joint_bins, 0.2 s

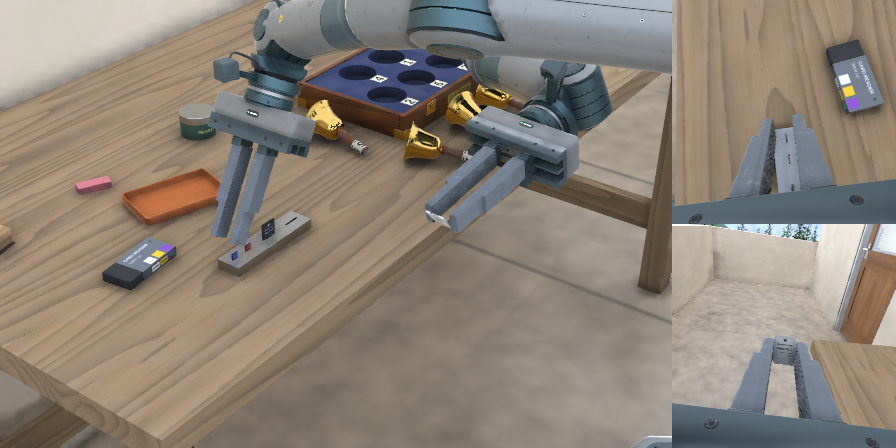R joints 59 18 -91 131 -10 -64 -108, 504 172 167, 63 75 -21, 77 -64 -1, 23. L joints 96 -4 -124 59 86 -78 121, 769 47 59, 28 41 -87, 83 -56 0, 20. Torso joints 675. Camera 564 1239 808, 5 -85 -52, -100 -5 -1

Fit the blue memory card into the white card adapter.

128 128 128 128 128 128 128 0 126 128 127 127 127 129 129 40 128
